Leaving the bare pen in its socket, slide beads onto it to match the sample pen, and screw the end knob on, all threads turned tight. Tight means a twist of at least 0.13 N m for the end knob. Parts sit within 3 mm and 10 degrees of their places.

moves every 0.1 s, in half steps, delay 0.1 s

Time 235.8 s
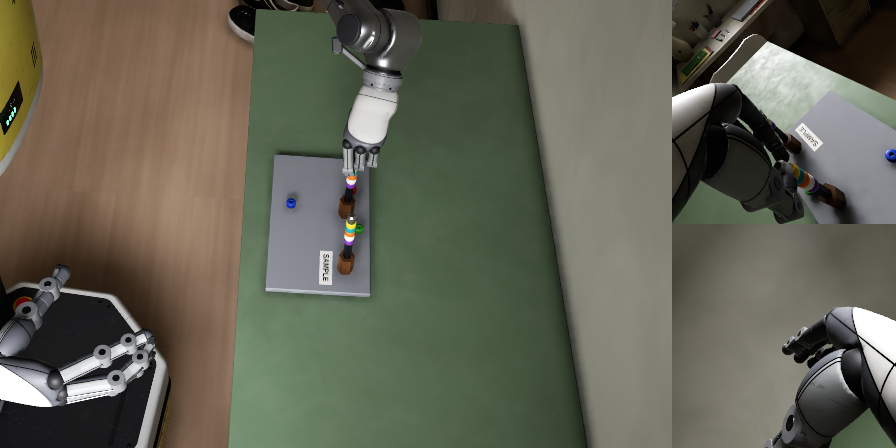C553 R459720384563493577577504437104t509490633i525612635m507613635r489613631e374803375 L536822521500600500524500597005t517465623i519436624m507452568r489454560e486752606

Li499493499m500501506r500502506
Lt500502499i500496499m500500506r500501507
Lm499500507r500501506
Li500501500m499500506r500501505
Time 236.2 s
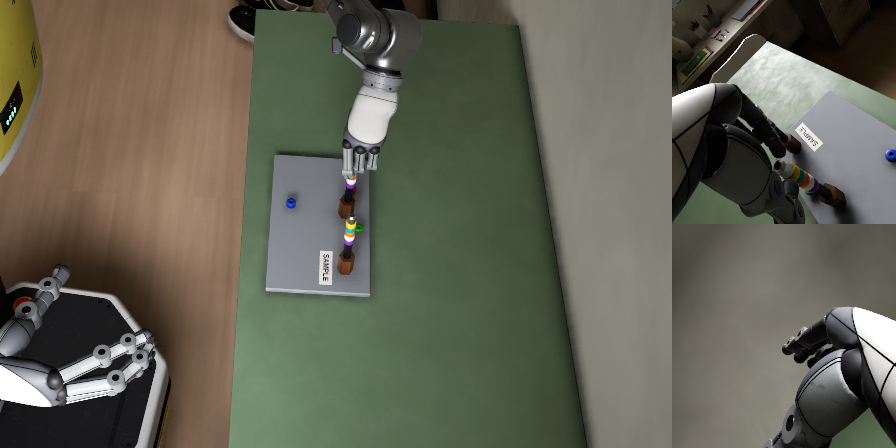C553 R459720384563493577577504437104t509490633i525612635m507613635r489613631e374803375 L536822521500600500524500597013t516470622i518428623m507452574r489455566e486752606

Lr500501504
Lm500500502
hold
hold
L499498504500462500500m500500501e488488523
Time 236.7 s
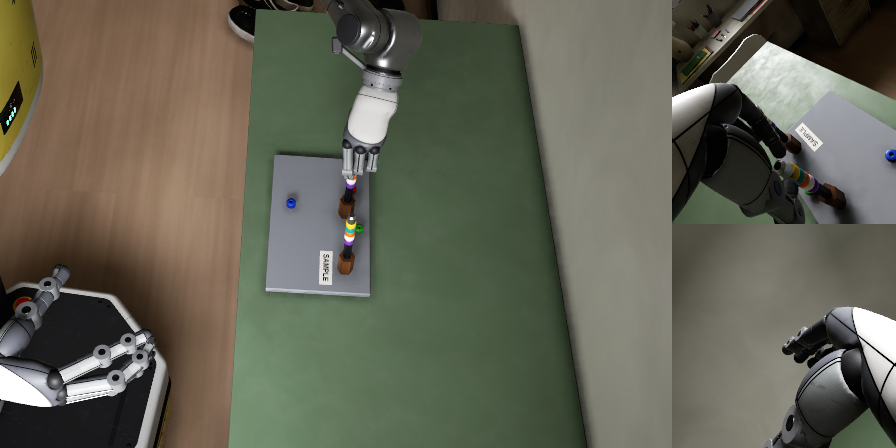C553 R459720384563493577577504437104t509490633i525612635m507613635r489613631e374803375 L536822521500600500524500597012t516469622i518429624m506453579r489457571e486752606

L500500506502422501500
L497498508500406500500
L495496503498406499500
L494496498496406499500e456566525
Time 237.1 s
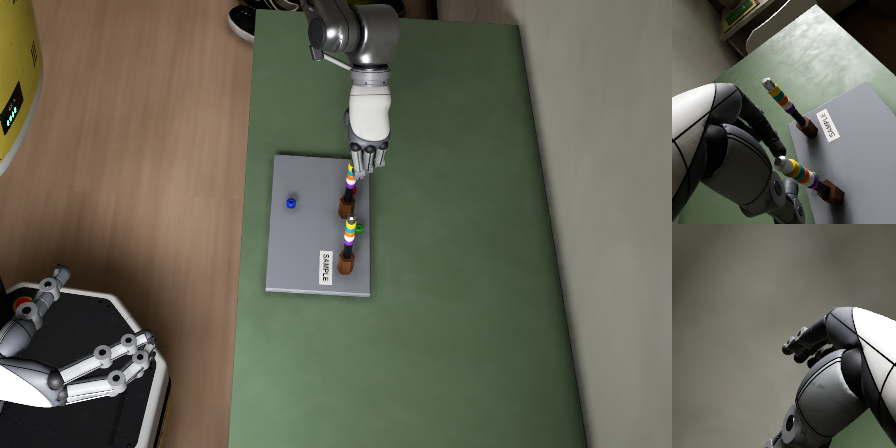C553 R459720384563492577577504437104t509490633i525612635m507613635r489613631e374803375 L537822522499600502481498598012t516469622i518429624m507453580r489457571e482750613

L496498499497408497500
L498500499497436495500
L500498500
hold
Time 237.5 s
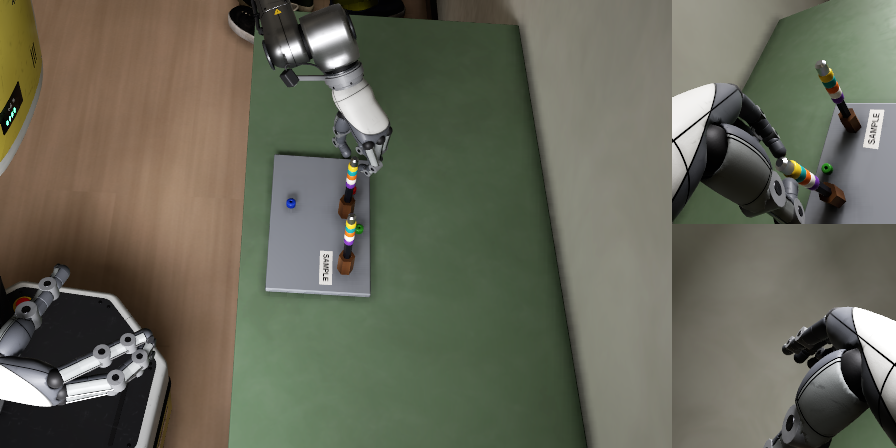C553 R459720384563493577577504437104t509490633i525612635m507613635r489613631e374803375 L536822522499600500429500571012t516469622i518429624m507453580r489457571e474763616

L499498502500500500500
hold
hold
L497500501
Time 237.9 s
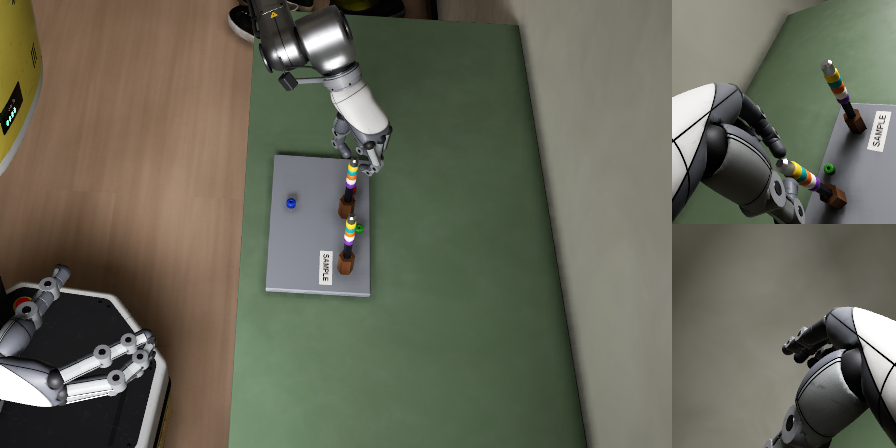C553 R459720384563493577577504437104t509490633i525612635m507613635r489613631e374803375 L536822522500600500428500569012t516469622i518429624m507453580r489457571e474764616

L496500501t500499500i500502500
Lt501496500i501505500
hold
Lt501496501i501505500
Lt500496501i500505500
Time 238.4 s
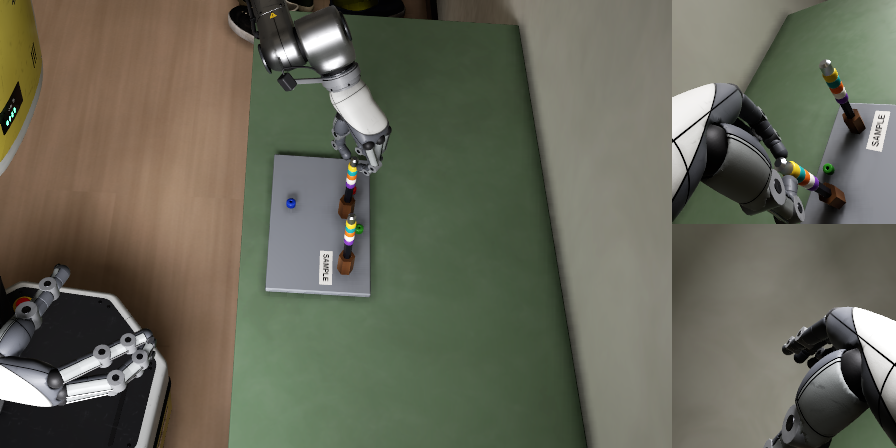C553 R459720384563493577577504437104t509490633i525612635m507613635r489613631e374803375 L536822522500600500428500569007t517466622i519433624m507453580r489457571e474764616

Lt501496500i500505500
Lt501494500i500503500
Lt501489496i502511495m500500499r500500499
Lt502479490i504521487m500500496r500500497
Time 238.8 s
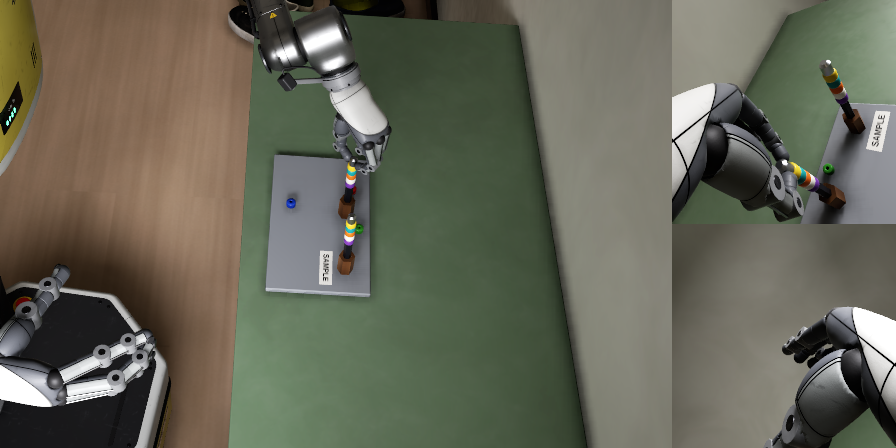C553 R459720384563493577577504437104t509490633i525612635m507613635r489613631e374803375 L536822521500600500428500569002t517463623i519436625m507453580r489457571e474764616

Lt503471484i506529480
Lt503471485i505527481m500500497r500500497
Lt504470484i506529480m500500497r500500497
Lt504470484m500500497r500500497
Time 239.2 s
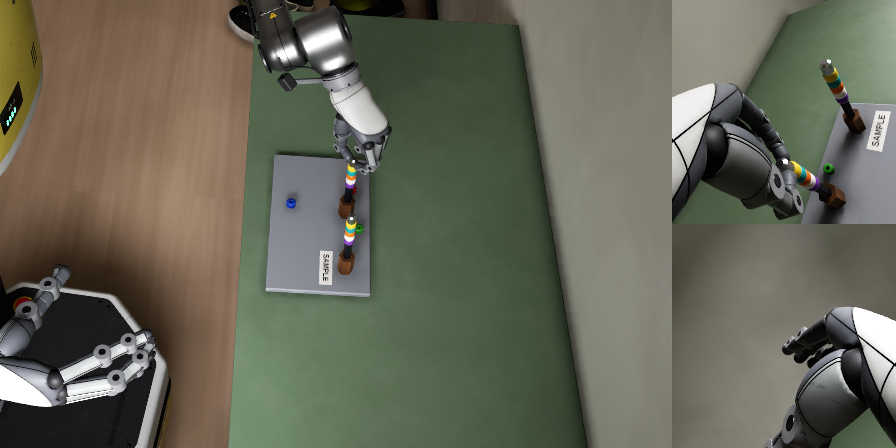C553 R459720384563493577577504437104t509490633i525612635m507613635r489613631e374803375 L536822522500600500428500569000t518462623i519437624m507453576r489456568e474764616

Lt503471485i505527482m500500497r500500497
Lt503476489i505522487m500500497r500499497
L497498501500502500500t502482492i503517491m500500497r500499497
L499498502500516500500t502482492m500500497r500499497
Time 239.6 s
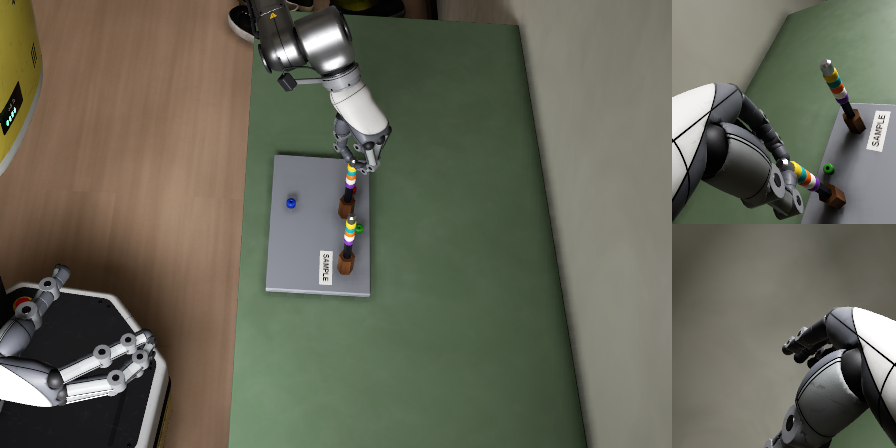C553 R459720384563493577577504437104t509490633i525612635m507613635r489613631e374803375 L536822521500600500428500569000t518462623i519437624m507453572r489456563e474764616

L500498500500528500500t501485494i503514493m500500497
L497498501500522500500t501485494m500499498r500499498
L497498501t501482492i503517490r500498499
Lt502479490i503520488m500499499
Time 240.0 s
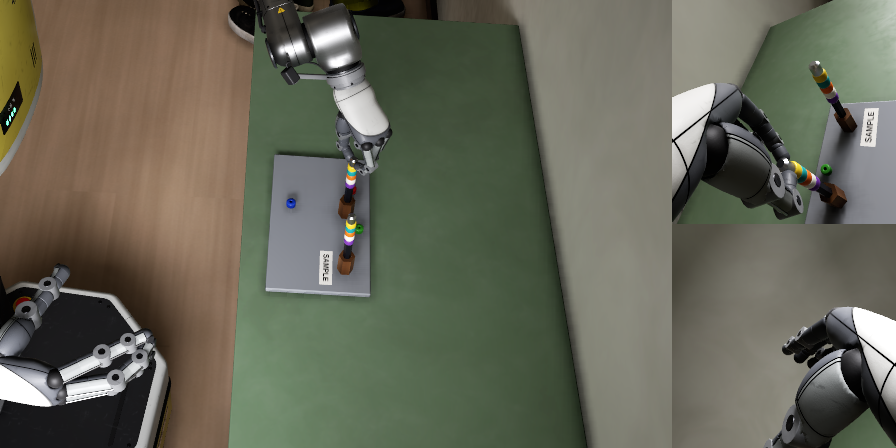C553 R459720384563493577577504437104t509490633i525612635m507613635r489613631e374803375 L536822522500600500438500578001t518462623i519437624m507453568r489455561e475760616

Lt502476489i502523486
L496500501500502500500t504472485i501526482
L497500501500516500500t504472485i504527482
L499500502500528500500t504471485i506528481
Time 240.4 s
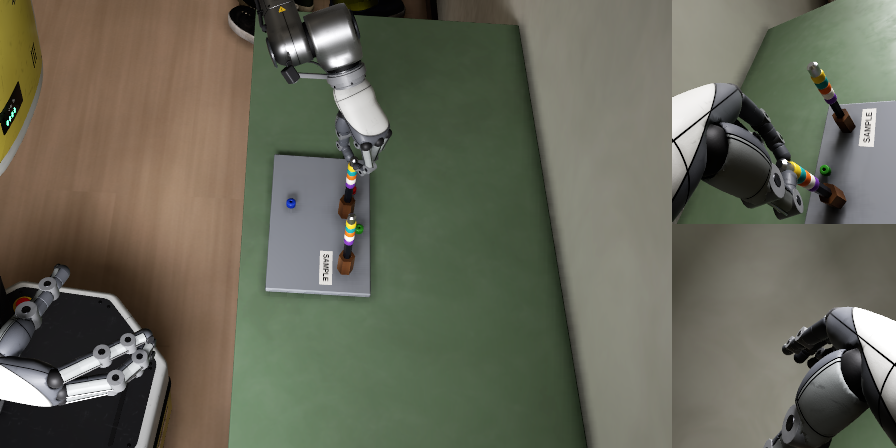C553 R459720384563493577577504437104t509490633i525612635m507613635r489613631e374803375 L536822521500600500438500579001t518462623i519437624m507452567r489453560e475760616

L501498503500522500500t504470484i507529480
Lt504470484
Lt504470484
Lt504470484
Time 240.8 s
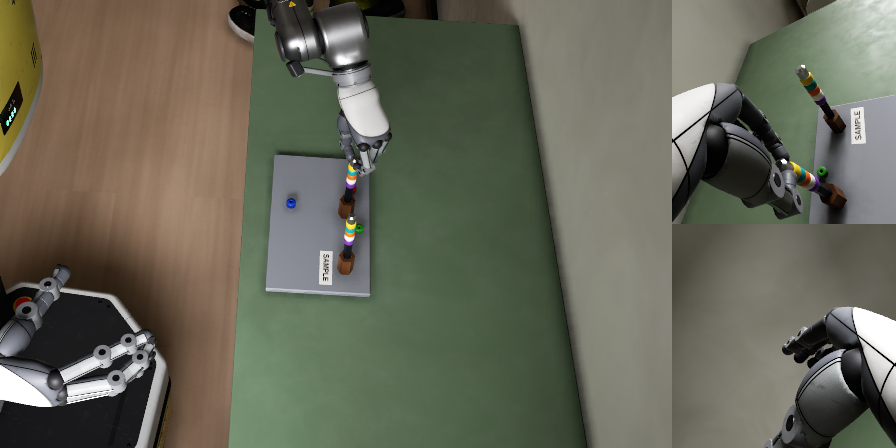C553 R459720384563493577577504437104t509490633i525612635m507613635r489613631e374803375 L536822521500600500450500586001t518461623i519437624m507452567r489453560e477756616

Lt504470484
L497498501500508500500t504470484
L497498501500516500500t504470484
Lt504470484
L499498502500504500500t504470484
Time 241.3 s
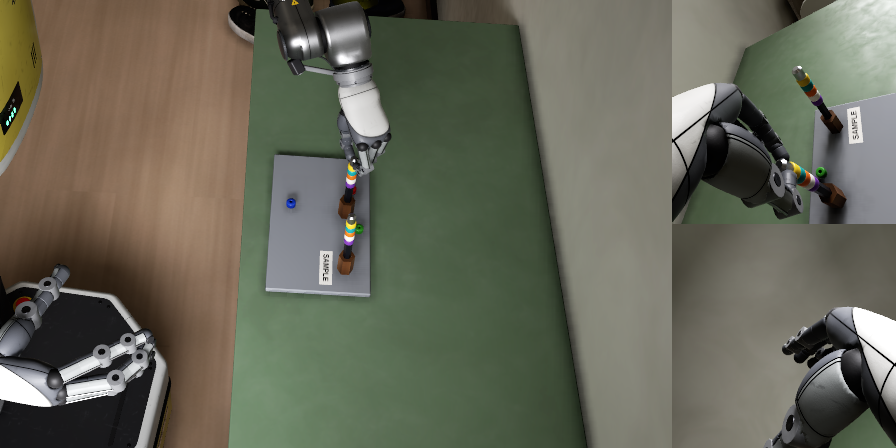C553 R459720384563493577577504437104t509490633i525612635m507613635r489613631e374803375 L536822521500600500456500590001t518461623i519437624m507452567r489453560e478754616

Lt504470484
Lt504470484
L497500501500504500500t504470484
L497500501500516500500t504470484
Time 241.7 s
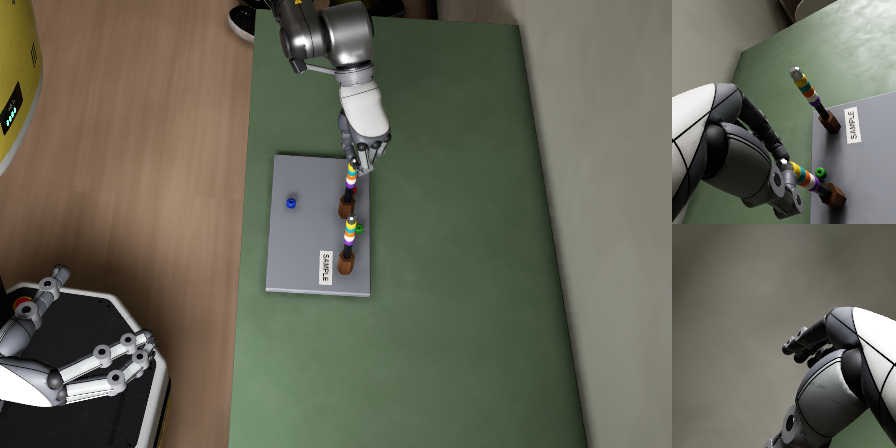C553 R459720384563493577577504437104t509490633i525612635m507613635r489613631e374803375 L536822521500600500456500590001t518461623i519437624m507452567r489453560e478754616

L497500501500526500500t504470484
L500500500500522500500t504470484e516478489
Lt504470484
L499498502t504470484
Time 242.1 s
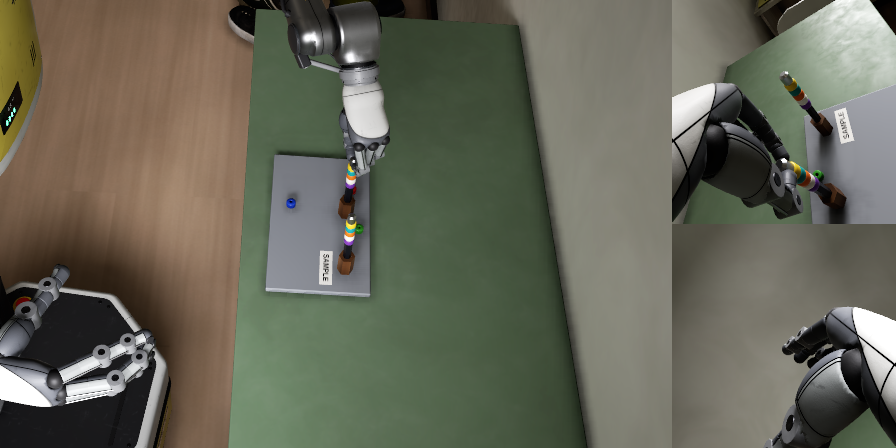C553 R459720384563493577577504437104t509490633i525612635m507613635r489613631e374803375 L536822521500600500469500595001t518461623i519437624m507452567r489453560e480751615

Lt504470484
Lt503470484
Lt503470484
Lt503470484
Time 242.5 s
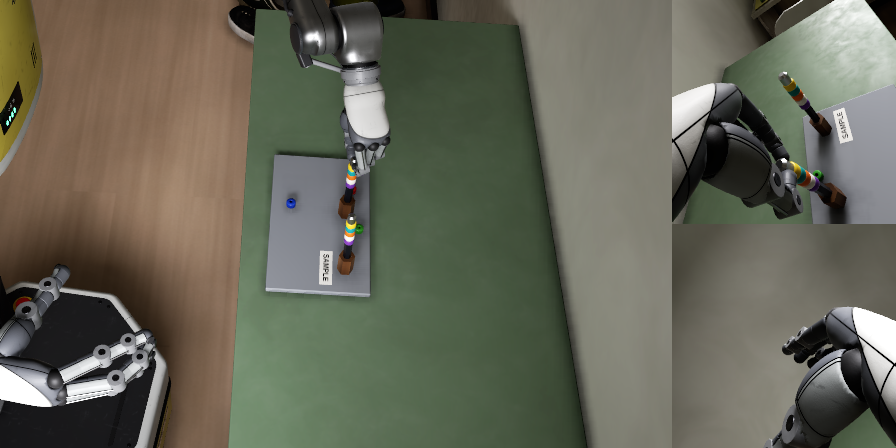C553 R459720384563493577577504437104t509490633i525612635m507613635r489613631e374803375 L537822521500600500469500595001t518461623i519437624m507452567r489453560e481750615

L497498501500508500500t503470484
L497500501500522500500t503470484
L499498502500526500500t503470484
L499498502500516500500t503470484
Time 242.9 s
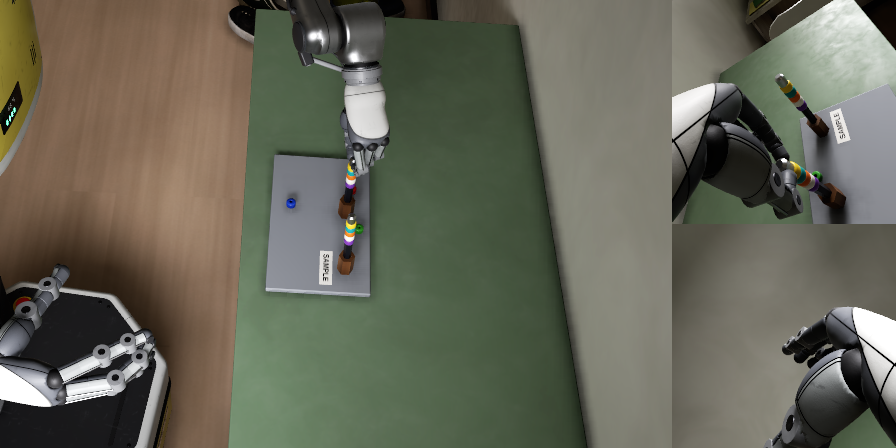C553 R459720384563493577577504437104t509490633i525612635m507613635r489613631e374803375 L536822521500600500476500597001t518461623i519437624m507452567r489453560e481749614

Lt503470484
Lt503470484
Lt503470484
Lt501483492i503518490
Lt500498499i500502499
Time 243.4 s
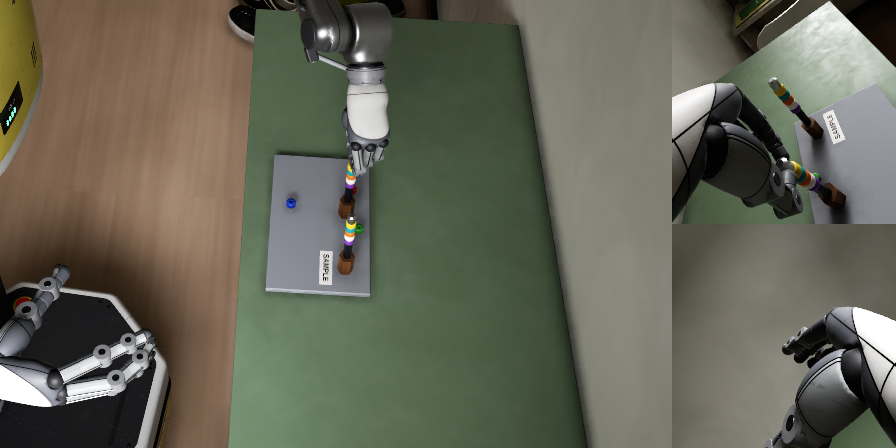C553 R459720384563493577577504437104t509490633i525612635m507613635r489613631e374803375 L537822521500600500483500598001t518461623i519437624m507452567r489453560e482748613

Lt500501500i497499500
L497500501t500501500
Lt500501500i499499500
Lt500501500i499499500
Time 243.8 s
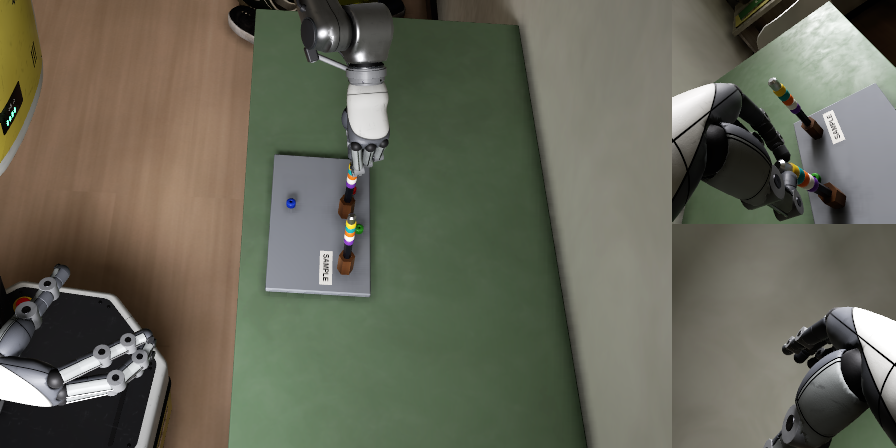C553 R459720384563493577577504437104t509490633i525612635m507613635r489613631e374803375 L536822521500600500483500599003t517463623i520436624m507452567r489453560e482748613

Lt499504500i498495500
Lt499507499i498492499m500501506r500502505
Li499495499
Lt500503500m500500507r500501506
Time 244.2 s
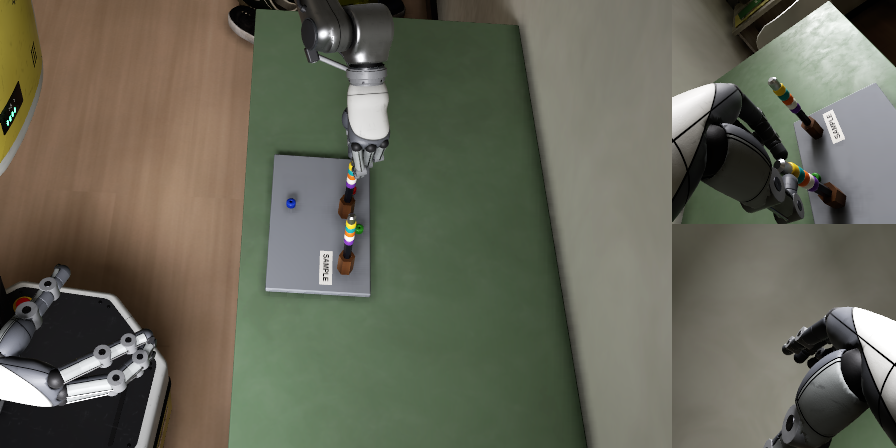C553 R459720384563493577577504437104t509490633i525612635m507613635r489613631e374803375 L537822521500600500483500599011t517468622i518429624m507453571r489455563e482748613

Lm500500506r500501506
Lm500500506r500501505
hold
Lm500500502r500500502
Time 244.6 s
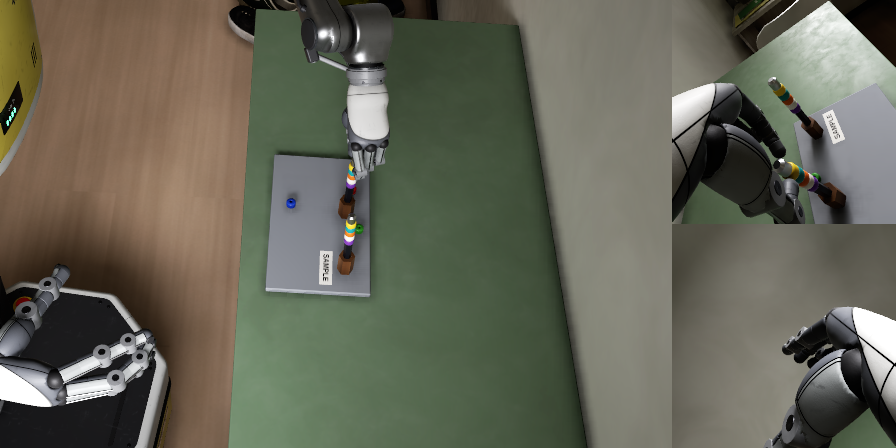C553 R459720384563493577577504437104t509490633i525612635m507613635r489613631e374803375 L537822521500600500483500599013t516470623i518429624m507453579r489456570e482748613

Li500501500
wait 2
L499498504500470500500
L499498504500440500500
L496498501500426500500
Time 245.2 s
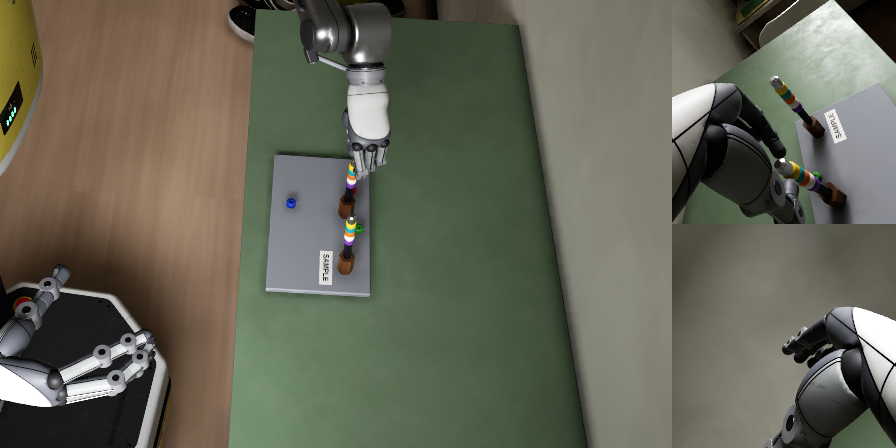C553 R459720384563493577577504437104t509490633i525612635m507613635r489613631e374803375 L537822522500600501469499595012t516470623i518429624m507453580r489456571e480750615

L496498501498430499500
L498498499499454497500
L498498499499482497500
hold
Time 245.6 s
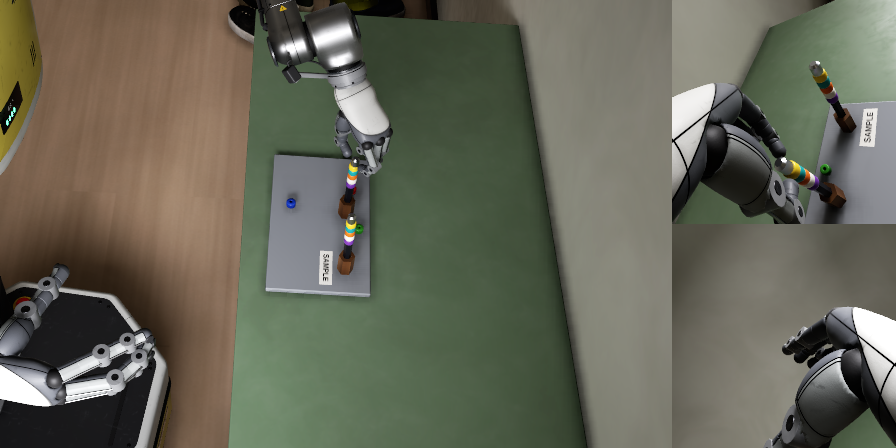C553 R459720384563493577577504437104t509490633i525612635m507613635r489613631e374803375 L537822522500600500435500576012t516470623i518429624m507453580r489456571e476758616

hold
L497500501
Lt500498500i500502500
Lt501494500i501505500
L498498499
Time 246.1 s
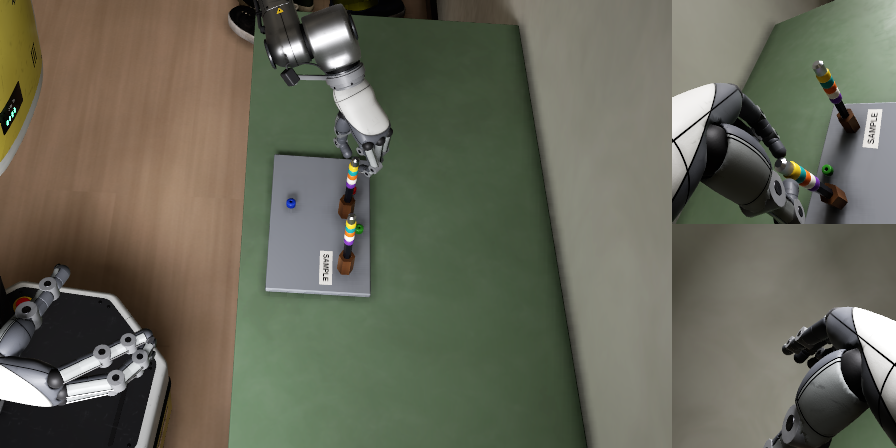C553 R459720384563493577577504437104t509490633i525612635m507613635r489613631e374803375 L537822522500600500435500576011t516469623i518430624m507453580r489456571e476759616

Lt501494500i501505500
Lt501494500i500505500
Lt501494500i500505500
Lt501494498i501505498
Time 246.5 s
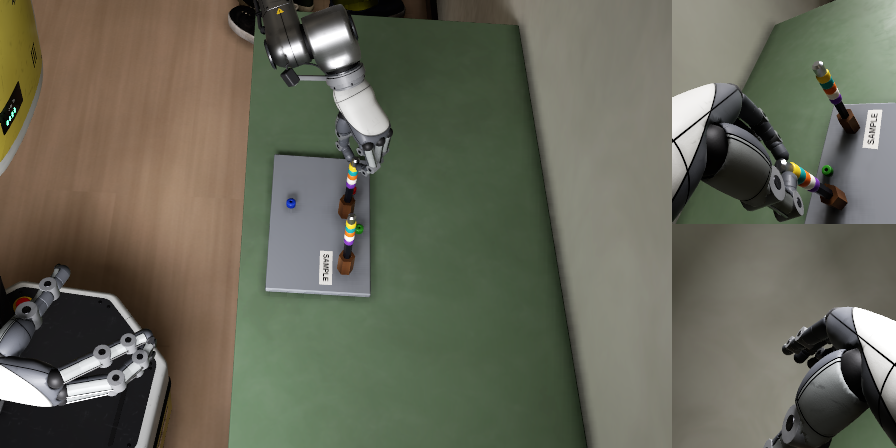C553 R459720384563493577577504437104t509490633i525612635m507613635r489613631e374803375 L537822521500600500435500576002t517462623i519435624m507453580r489456571e476759616

Lt501484492i503516490m500500497r500500497
Lt503473486i505525483
Lt503470484i506527482m500500496r500500497
Lt504471485i506526483m500500497r500500497
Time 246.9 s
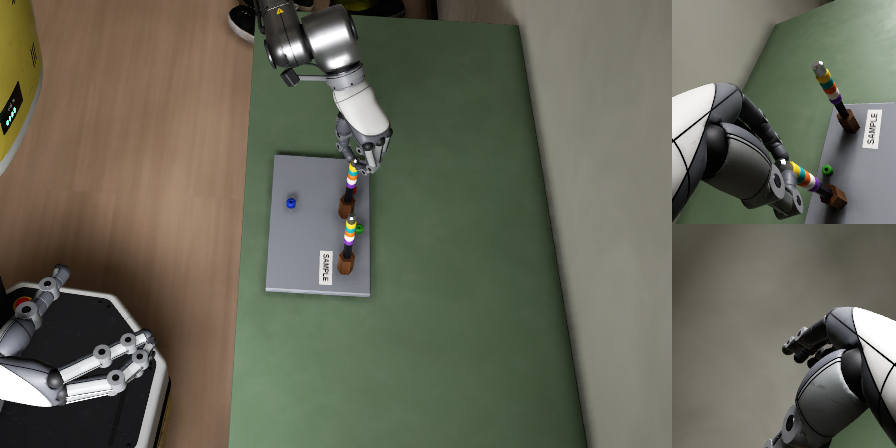C553 R459720384563493577577504437104t509490633i525612635m507613635r489613631e374803375 L537822521500600500435500576001t518461623i519436623m507453577r489456569e476759616

Lt502477489i504522487m500500497r500500497
Lt502482492i503517491m500500497r500500497
Lt501485494i502514493m500500497r500500497
Lt501485494m500500497r500499497
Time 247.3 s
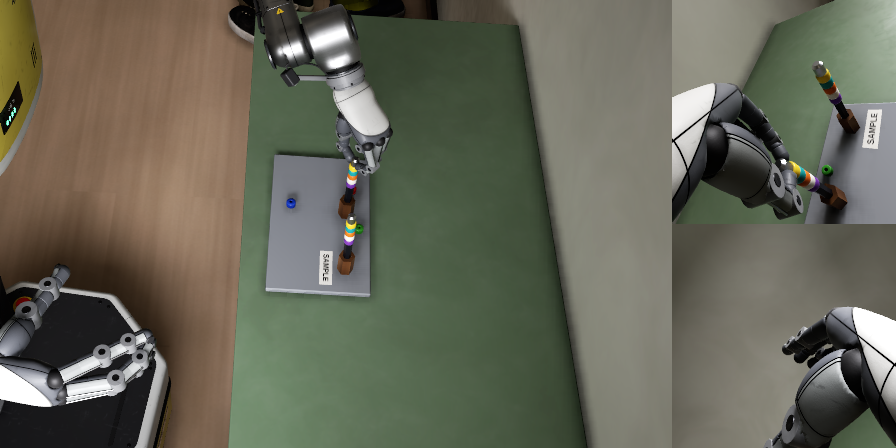C553 R459720384563493577577504437104t509490633i525612635m507613635r489613631e374803375 L537822521500600500435500576001t518461623i519436624m507453573r489456565e476759616

L499498502500502500500t501485494m500500497r500499497
L499498502500514500500t501485494m500500497r500499497
L499498502500526500500t501485494i503514493m500499498
L499498502500522500500t501485494m500499498r499499499
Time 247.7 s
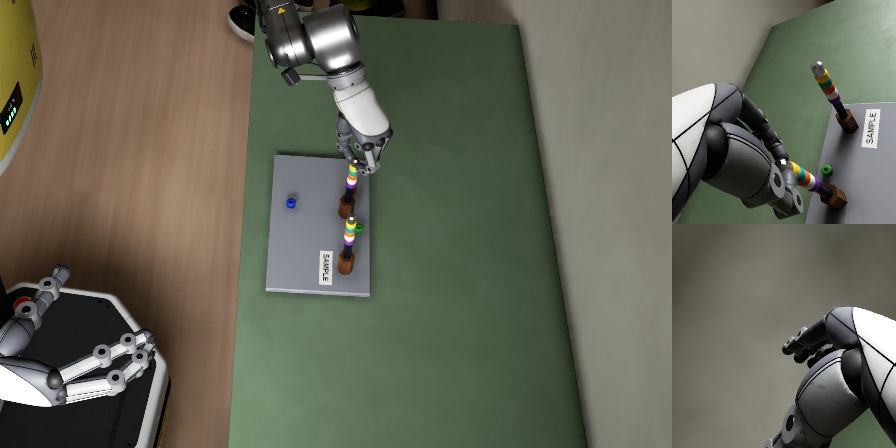C553 R459720384563493577577504437104t509490633i525612635m507613635r489613631e374803375 L537822521500600500440500580001t518461623i519436624m507453569r489455561e477756616

L499498502t501482492i503517491m500499499
Lt502483493i503516492m500499499r500499499
Lt501485494i503514493
L497498501500502500500t501485494
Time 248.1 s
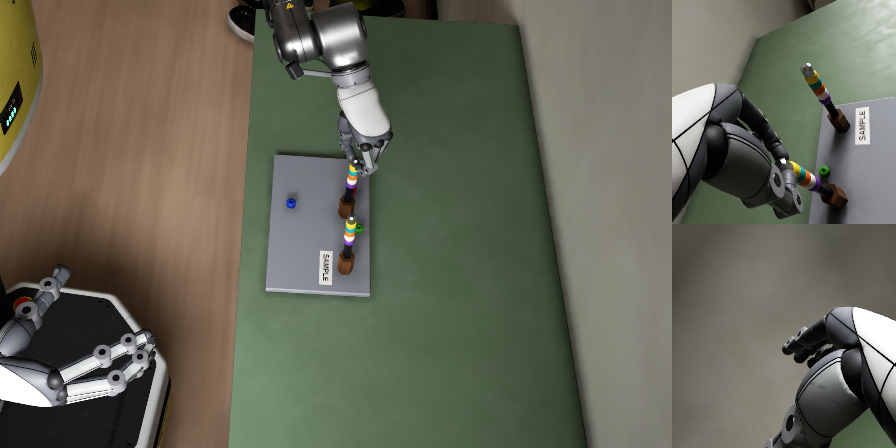C553 R459720384563493577577504437104t509490633i525612635m507613635r489613631e374803375 L537822521500600500446500584001t518461623i519436624m507451568r489454560e478755616

L497498501500516500500t501485494
L498498499500528500500t501485494
L500498500498522499500t501484493i502516492
L499498502t502481491i503518490
